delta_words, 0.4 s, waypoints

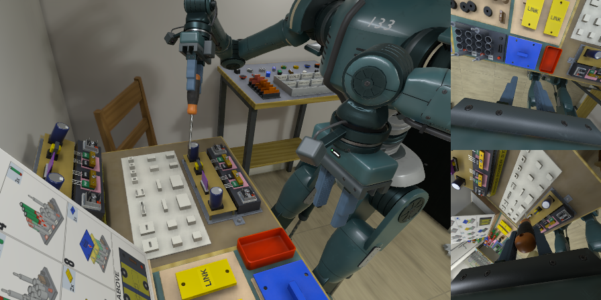R -60 300 717, -1 83 -55, 28 53 80, 32. L 178 318 328, 0 100 0, -35 0 94, 34. Base. Camera 534, 4 56 83, 100 -6 0

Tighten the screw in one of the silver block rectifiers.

R right 20 up 7 away 3 tipaway 11 ccw 12 tipleft 3 close 13 L right 0 B500500500
